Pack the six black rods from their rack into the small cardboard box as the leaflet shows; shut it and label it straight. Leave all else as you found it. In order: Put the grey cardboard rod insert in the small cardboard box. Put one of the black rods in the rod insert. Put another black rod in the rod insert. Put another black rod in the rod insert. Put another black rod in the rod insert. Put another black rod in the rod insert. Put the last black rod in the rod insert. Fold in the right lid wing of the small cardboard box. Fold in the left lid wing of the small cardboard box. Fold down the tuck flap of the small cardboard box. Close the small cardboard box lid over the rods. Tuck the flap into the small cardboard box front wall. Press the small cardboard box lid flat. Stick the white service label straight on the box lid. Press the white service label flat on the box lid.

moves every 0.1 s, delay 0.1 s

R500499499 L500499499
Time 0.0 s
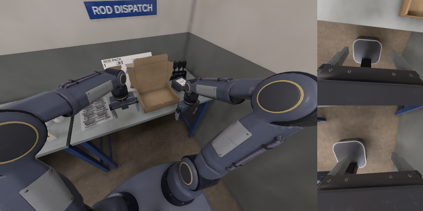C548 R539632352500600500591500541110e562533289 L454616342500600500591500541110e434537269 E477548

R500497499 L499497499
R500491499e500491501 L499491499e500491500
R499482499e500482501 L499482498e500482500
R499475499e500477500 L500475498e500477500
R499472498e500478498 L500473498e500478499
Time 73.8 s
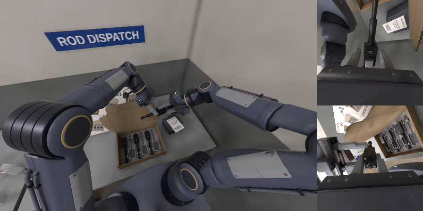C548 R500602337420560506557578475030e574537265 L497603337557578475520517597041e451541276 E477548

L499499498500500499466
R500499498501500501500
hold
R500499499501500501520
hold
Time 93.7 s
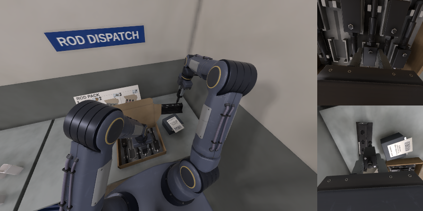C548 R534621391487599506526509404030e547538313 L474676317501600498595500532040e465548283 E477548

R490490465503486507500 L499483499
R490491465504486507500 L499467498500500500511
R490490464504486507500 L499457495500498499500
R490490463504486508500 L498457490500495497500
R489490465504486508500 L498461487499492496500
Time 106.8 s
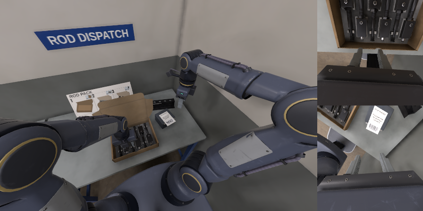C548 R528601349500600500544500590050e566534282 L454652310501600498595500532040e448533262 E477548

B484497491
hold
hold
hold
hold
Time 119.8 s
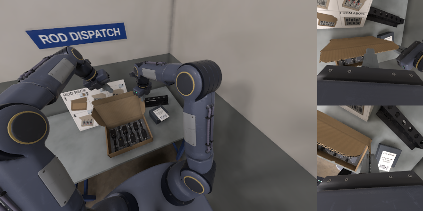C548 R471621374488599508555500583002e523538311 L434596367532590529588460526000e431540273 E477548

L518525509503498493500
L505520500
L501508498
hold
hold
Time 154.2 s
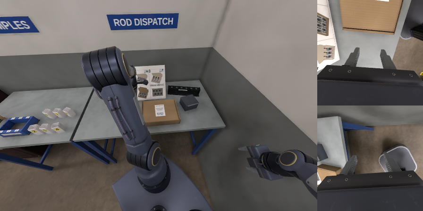C549 R600632288507594533519531407070e567529213 L457635377500600500512500401054e467533312 E550550

L501499498
hold
L501499498
hold
hold
hold
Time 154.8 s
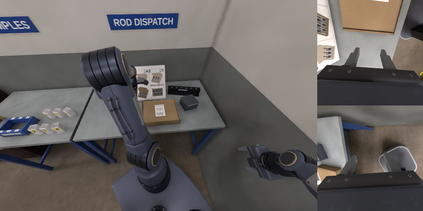C549 R600632288507594533519531407070e567529213 L457635377500600500512500401054e467533312 E550550

hold
hold
hold
hold
hold
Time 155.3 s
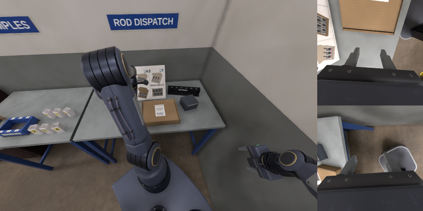C549 R600632288507594533519531407070e567529213 L457635377500600500512500401054e467533312 E550550

done
